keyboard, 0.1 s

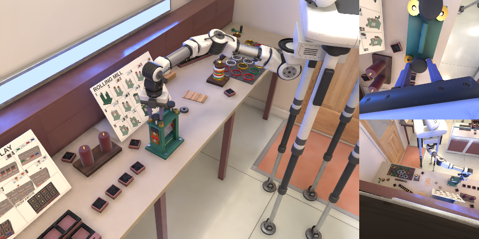R -101 884 1028, 0 100 0, 98 0 -21, 37. Base. Camera 1110, 0 66 75, 100 0 0

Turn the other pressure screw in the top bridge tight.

> z15
